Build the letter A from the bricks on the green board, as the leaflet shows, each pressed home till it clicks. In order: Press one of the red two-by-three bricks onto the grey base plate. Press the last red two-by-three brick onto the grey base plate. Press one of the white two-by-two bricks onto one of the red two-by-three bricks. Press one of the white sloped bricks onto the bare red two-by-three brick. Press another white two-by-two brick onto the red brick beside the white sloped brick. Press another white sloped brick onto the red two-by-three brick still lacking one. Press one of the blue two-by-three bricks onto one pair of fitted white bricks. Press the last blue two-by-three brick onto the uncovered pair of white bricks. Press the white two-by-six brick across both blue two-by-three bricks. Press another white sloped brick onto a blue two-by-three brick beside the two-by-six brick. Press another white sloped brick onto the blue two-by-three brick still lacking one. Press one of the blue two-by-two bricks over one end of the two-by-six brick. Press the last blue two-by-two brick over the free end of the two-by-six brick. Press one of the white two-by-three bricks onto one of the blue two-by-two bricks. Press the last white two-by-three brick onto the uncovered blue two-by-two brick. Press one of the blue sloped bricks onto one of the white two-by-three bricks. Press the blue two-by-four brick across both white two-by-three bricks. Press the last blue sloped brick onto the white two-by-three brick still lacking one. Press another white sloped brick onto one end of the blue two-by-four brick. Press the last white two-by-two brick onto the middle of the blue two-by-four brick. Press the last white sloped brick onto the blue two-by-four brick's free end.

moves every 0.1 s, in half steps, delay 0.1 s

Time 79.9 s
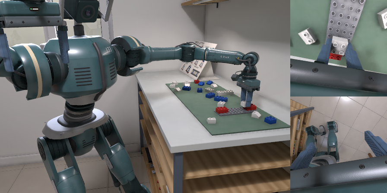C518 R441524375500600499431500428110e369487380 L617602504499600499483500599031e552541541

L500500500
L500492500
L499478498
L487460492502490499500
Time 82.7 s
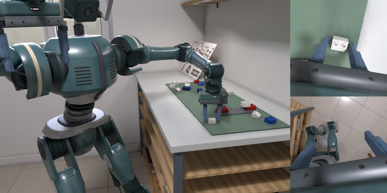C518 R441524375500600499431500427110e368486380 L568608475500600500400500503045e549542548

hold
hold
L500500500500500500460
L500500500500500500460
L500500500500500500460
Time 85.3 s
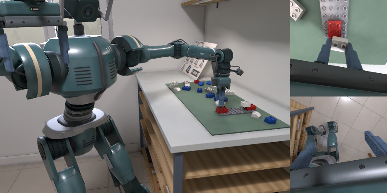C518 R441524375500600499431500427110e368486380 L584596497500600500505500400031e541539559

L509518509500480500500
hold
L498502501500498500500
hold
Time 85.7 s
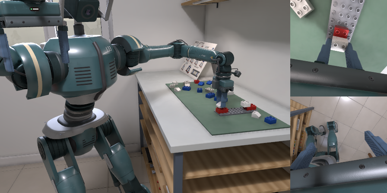C518 R441524375500600499431500427110e368486380 L586599498500600501518501402031e541539559

L500500500
L502504499
L502510499
L500510500
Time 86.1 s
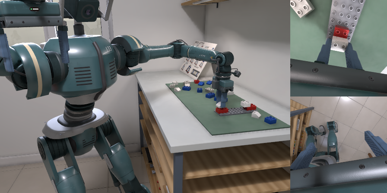C518 R441524375500600499431500427110e368486380 L585600498500600501518501402031e541539559

L497506502
L496502501
L498502497
hold
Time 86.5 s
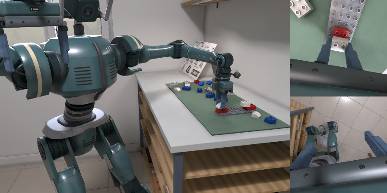C518 R441524375500600499431500428110e368486380 L585601498500600501518500402031e541539559

L502504499
L503508500
L502518499
L502522499500500503500
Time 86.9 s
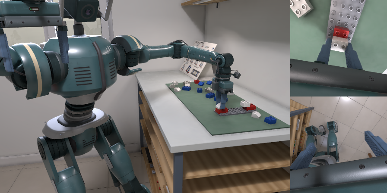C518 R441524375500600499431500427110e368486380 L585601498500600501518501402031e541539559

L502520499
L502516499
L500506500500500500500
L500502500
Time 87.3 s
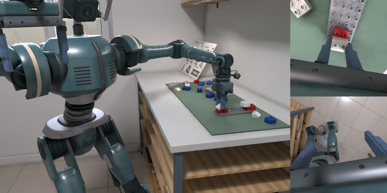C518 R441524375500600499431500427110e368486380 L585602498500600500518500402031e541539559

hold
hold
L502502499
L502502499500500500514
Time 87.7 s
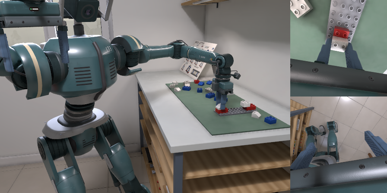C518 R441524375500600499431500428110e368487380 L585602498500600500518500402031e541539559

hold
hold
hold
L500496500
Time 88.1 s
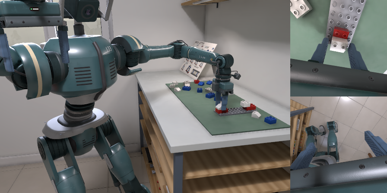C518 R441524375500600499431500428110e368486380 L585602498500600500518500402045e541539559

L500482500
L500464503500498500500
L503442510500492500500
L508430521500482500500
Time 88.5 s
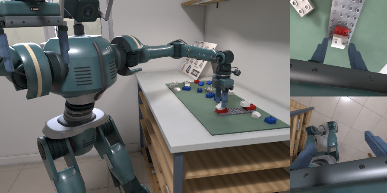C518 R441524375500600499431500427110e368486380 L586594499500600500521500402045e541538560

L515458538500464500500
L521496554500452500500
L523522560500446500500
L522532563500444500500
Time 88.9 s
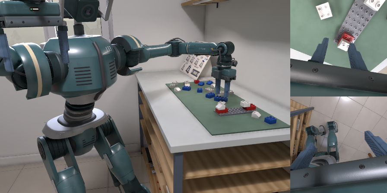C518 R441524375500600499431500427110e368486380 L589590508500600500547500412045e538537563

L522534558500446500500
L521534554501452502500
L516534540502466499500
L510534525502478499500
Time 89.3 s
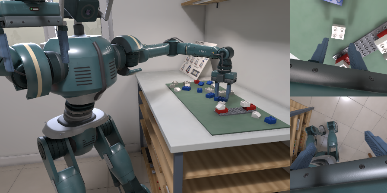C518 R441524375500600499431500427110e368486380 L594598521500600500578500437045e534537567

L503520510500490500500
L500506503
L500500500
hold
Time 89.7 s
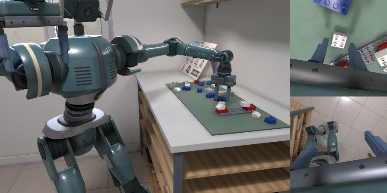C518 R441524375500600499431500427110e368486380 L595601523500600500581500441045e534537567

L502502499
L502518499
L502532499
L502532499
L500524500
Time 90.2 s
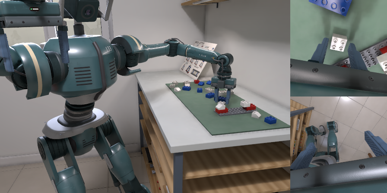C518 R441524375500600499431500427110e368486380 L595605522500600500581500441045e535537566

L500512500
hold
hold
L500500500500500500460
L500500500500500500460
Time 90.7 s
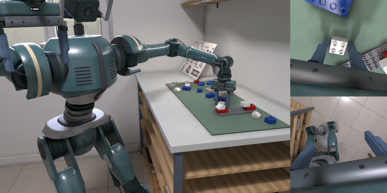C518 R441524375500600499431500427110e368486380 L595608522500600500581500441045e535537566

L500500500500500500460
L500500500500500500466
hold
hold
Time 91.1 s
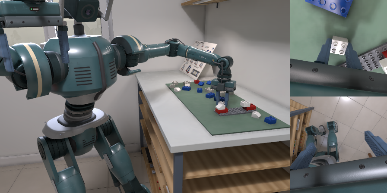C518 R441524375500600499431500427110e368486380 L595608522500600500581500441030e535537566

L500498500
L499486496500504500500
L499470488500512500500
L499456471500528500500
L497448453500544500500
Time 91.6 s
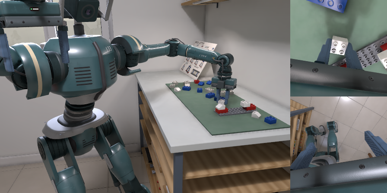C518 R441524375500600499431500427110e368486380 L595603520500600500576500435030e535537566

L497454443500554500500
L498468438500558500500
L498488438500558500500
L498504442500554500500
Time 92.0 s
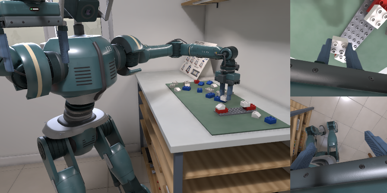C518 R441524375500600499431500427110e368486380 L594595508500600500544500410030e539538561

L498518460500538500500
L500526476500522500500
L500518490500510500500
L500506497
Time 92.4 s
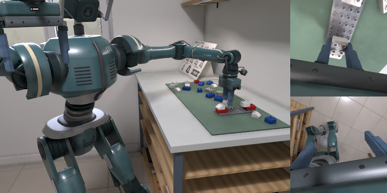C518 R441524375500600499431500427110e368486380 L594599500500600501519501402030e544540556

hold
hold
L498508501500502500500
L497516500
L496512501
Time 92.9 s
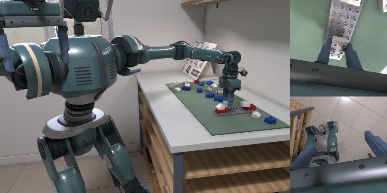C518 R441524375500600499431500427110e368486380 L594600500500600501518501402030e544541556

L496506501
L497506500
L498506497
L500504497
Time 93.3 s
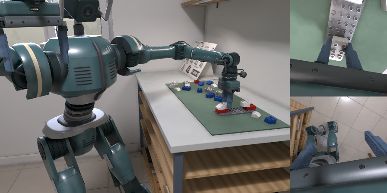C518 R441524375500600499431500428110e368486380 L593601500500600501518501402030e543541556

L502506499
L500512500
L500518500
L500516500500500503500
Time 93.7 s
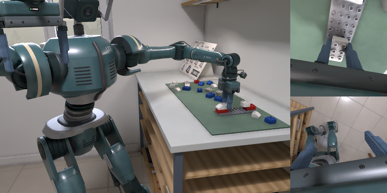C518 R441524375500600499431500427110e368486380 L593602500500600500518500402030e544541556

hold
L502512499500500500500
L500506500
L500504500
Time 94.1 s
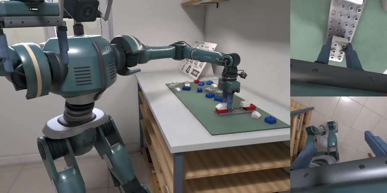C518 R441524375500600499431500427110e368486380 L593602500499600500518500402030e544541556

hold
hold
L500500500
hold
hold
hold
L500500500500500500515
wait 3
